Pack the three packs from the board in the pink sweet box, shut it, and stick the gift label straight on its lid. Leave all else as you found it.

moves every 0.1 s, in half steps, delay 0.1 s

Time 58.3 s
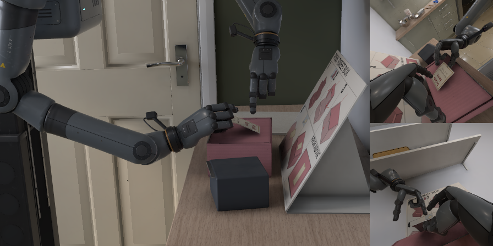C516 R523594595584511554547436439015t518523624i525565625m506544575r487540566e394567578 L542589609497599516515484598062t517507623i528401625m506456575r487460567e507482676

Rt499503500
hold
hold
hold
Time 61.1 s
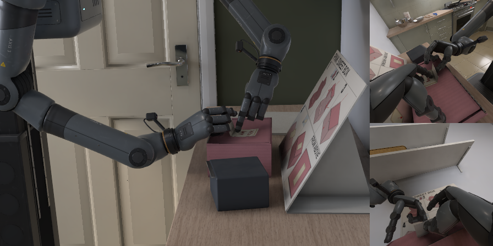C516 R522596594588511546542437435016t514522624i525565625m506544575r487540566e394567580 L534602609471594518520487597062t517507623i528401625m506456575r487460567e508504676

R504480500t507508499
R504484500502500499500t507509499 L499512503
R504488500
R499500498t498501500
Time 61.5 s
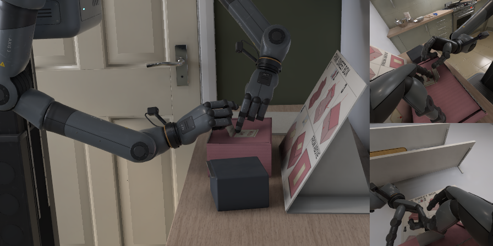C516 R523592594588510547542437434009t521529623i525565625m506544575r487540566e394567580 L534602609471594518520488597062t517507623i528401625m506456575r487460567e508504676

hold
Rt496498501
hold
Rt499499500
R501502497
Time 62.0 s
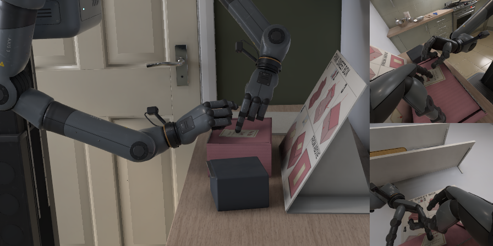C516 R523592594588510547542437434010t517528624i525565625m506544575r487540566e393566580 L534602609471594518520487597062t517507623i528400625m506456575r487460567e508504676

R503502497
hold
hold
hold
R480500499
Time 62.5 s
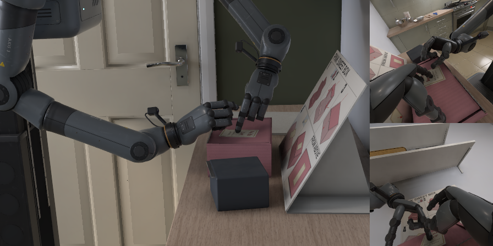C516 R523592594588510547542437434010t517528624i525565625m506544575r487540566e394567580 L534602609471594518520487597062t517507623i528400625m506456575r487460567e508504676

R462498495 L500502500i500500499
R455492483 L503494501
R456484467t500497500i500502500 L510484498
R458474450t500492500i501508500 L528484496
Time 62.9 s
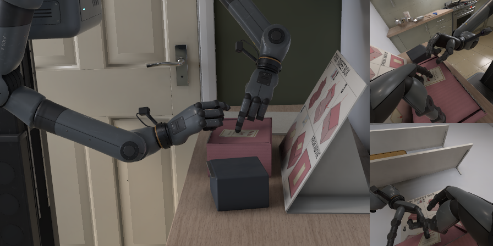C516 R517591592588510546542438434010t517528624i525565625m506544575r487540566e388564580 L534602609471594519520487597062t517507623i528401624m506456575r487460567e508504676

R461468440t500487500i501513500e458478490 L542492493i500500501
R464466437t500484500i502516500e463478503 L534508494
R467468440t500482500i502517500e467480497 L518518496
R473474450i501512500e472484489 L506516500
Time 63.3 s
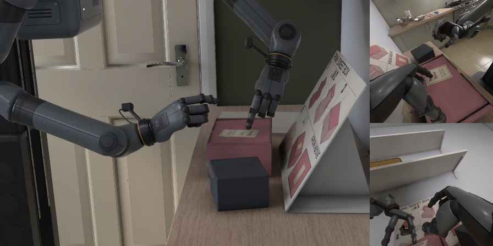C516 R508585580588510547542438434029t517516624i526578625m506544575r487540566e378559578 L541600608472594519520486597062t517507623i528400625m506456575r487460567e507507671

R481482466t500492500e483488496 L500504500
R490492480e493494503 L494494502e502496512
R498498494i500501500 L488484502e506482521
L472484506
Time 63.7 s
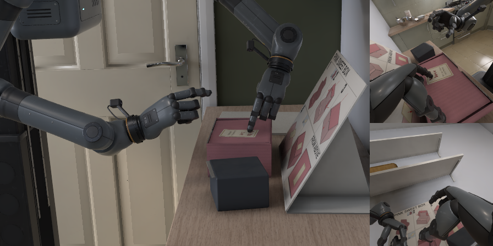C516 R504581571588510547542438434048t517502624i527589625m506544575r487540566e374557576 L541601608471594519520486597062t517507623i528400625m506456575r487460567e507509671

L454490509
L446496509
L446504509
L463516505
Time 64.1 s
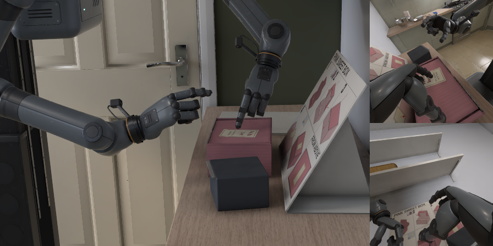C516 R504581572588510547542438434049t517502624i527590625m506544575r487540566e374557577 L532599610472594520520486597062t517507623i528400625m506456575r487460567e508502678

L484522502
L496516500
L500506500
hold
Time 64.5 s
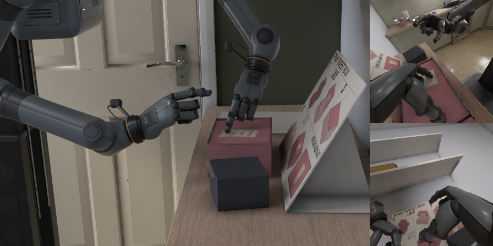C516 R504581572588510547542438434049t517502624i527590625m506544575r487540566e374557577 L527602610472594519520486597062t517507623i528401625m506456575r487460567e508502680

hold
hold
R520512490492494501500 L501496502
R539524479481488501500 L500488506i500500499
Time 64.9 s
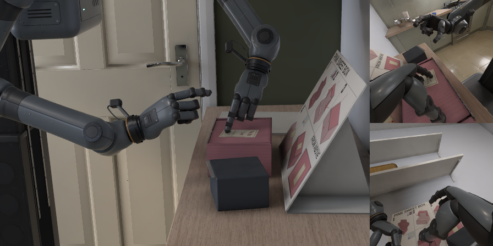C516 R504581572588510547542437435049t517502624i527590625m506544575r487540566e374557577 L527602610472594519520487597062t517507623i528401625m506456575r487460567e508502681

R559534470473482502500 L502482516506500500500
R567540467469480503500 L502482529510500498500
R552542474475484503500e559524429 L502490535512500498500i500499500
R532544488484490502500e544514458 L502500535510500498500
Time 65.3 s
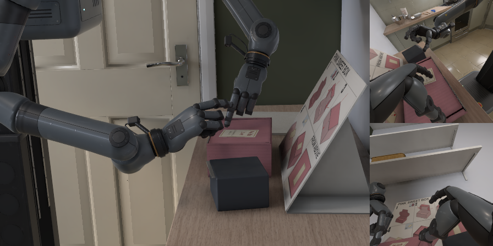C516 R516590566581521555550426455049t517502624i527590625m506544575r487540566e385564562 L528599615473593524520481596062t517507623i528401624m506456575r487460567e508498683

R514544503 L499510526506500500500
R504540511 L499518513
R502526516 L500518504
R501512515 L500512500
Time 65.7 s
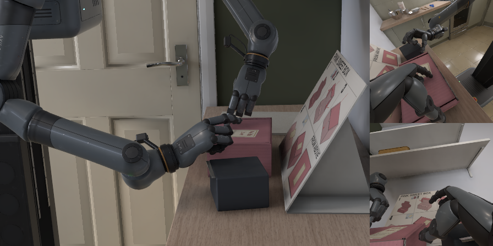C516 R519599566579524556552424460049t517502624i527590625m506544575r487540566e393567559 L528601620473592527519478596062t517507623i528400625m506456575r487460567e508497683

R501504508 L500510500
L500510500
hold
hold
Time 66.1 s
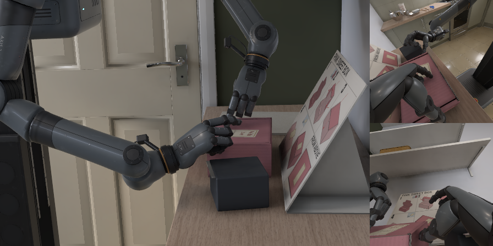C516 R519600568579525556552424460049t517502624i527590625m506544575r487540566e393567560 L528601620472593526520479596062t517507623i528401625m506456575r487460567e508498684

Li500499500
R503500501 L499510498
R503500503 L500510496
R503502503 L500510494
R503502503 L499510492
L499510492i500495499
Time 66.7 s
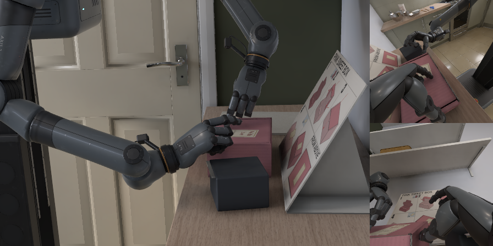C516 R519600569579525556552424460048t516502624i527590625m506544575r487540566e393567560 L527601619472593526520479596061t517507623i528404626m506456575r487460567e508498683

L499510492i501493499
R503500501 L499510492i501491498
R503500501500500500500 L499510492i501489497
Rt502500500 L499510492i501489497
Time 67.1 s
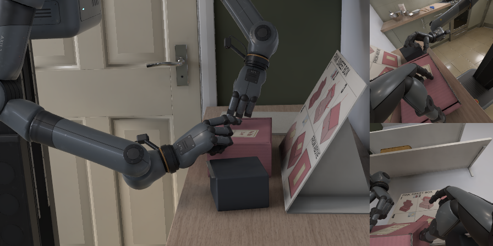C516 R519599569579525556552424460048t516502624i527590625m506544575r487540566e393567560 L527601618472593526520479596059t517507623i528406627m506456575r487460567e508498682

L498510490i501488497
L498510490504500499500i501486497
L498510488i502484496
Rt503499500 Li502482495
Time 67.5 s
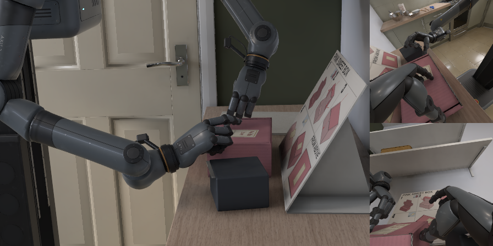C516 R519599569579525556552424461048t516503624i527590625m506544575r487540566e393567560 L527601617472592526520479596058t517507623i528408627m506456575r487460567e508498681

Li502480494
L499512492i502478493
Rt504499500 Li502477493
Li503475492
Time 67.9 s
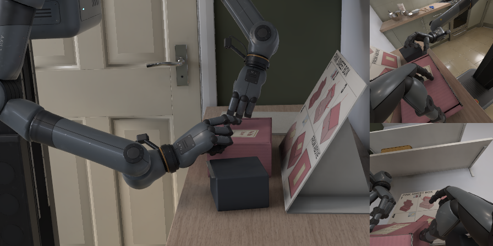C516 R519599569579525556552424461048t516503624i527590625m506544575r487540566e393567560 L527601616472592526521479596058t517507623i528409626m506456575r487460567e508498681

L498510490i503474492
R503502503 L497510486i503473491
L496508484i503473491
Rt506497500 L496508482i503473490
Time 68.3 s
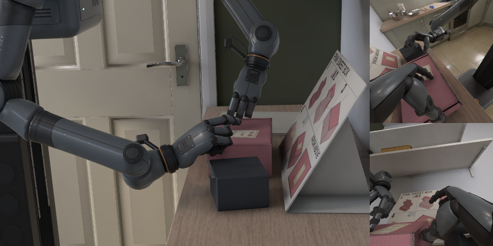C516 R519600568579526556552424461046t514504623i527590625m506544575r487540566e393567560 L527601616473592527520479595059t517507623i528406626m506456575r487460567e508498681

R505500509t507497500 L495508481i503472489
Rt507496500 L495508481i503470488
Rt508496500 L494508479i503468487
R505500509t509495500 L494508479i504466486
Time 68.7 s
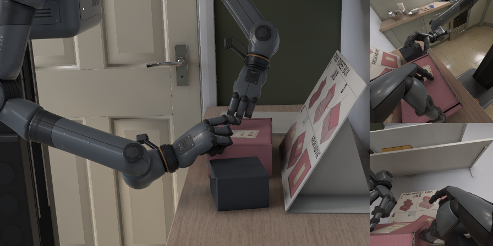C516 R519600569579526556552424462046t514504623i527590625m506544575r487540566e393567560 L527601615473592527521478595058t517507623i528409627m506456575r487460567e508498680

R506500511 L494506477i504464485
Rt510495500 L494506477i504463484
R501502497502500499500t511494501 L502502499500500500500i504461484
hold
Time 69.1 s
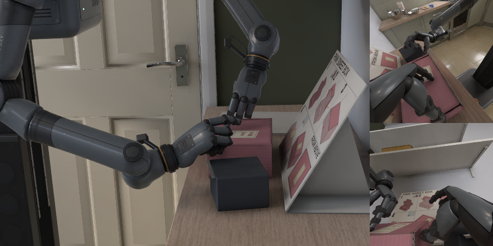C516 R519600568578527556553424463046t514504623i527590625m506544575r487540566e393567560 L527601614473592528521477595058t517507623i528409627m506456575r487460567e508498679

R504502505t511494500
L497500486
Rt510493499 Li503473487
R504500511 Li503474487
R504500511506500500500 L496500484i503475488
R504500511508500499500 L496502482
Rt510493500 L495502481i503475489
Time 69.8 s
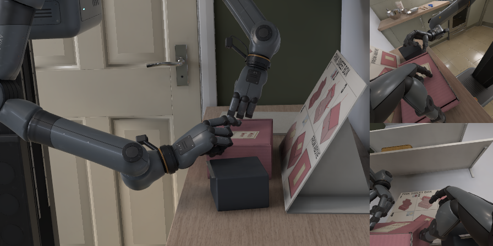C516 R519600566578527556553424463047t517503623i527590625m506544575r487540566e393567559 L528601616473592529521477595063t517507623i529398624m506456575r487460567e508498680

L496502478
L496504478i503474488
Rt510493499 Li503473488
hold
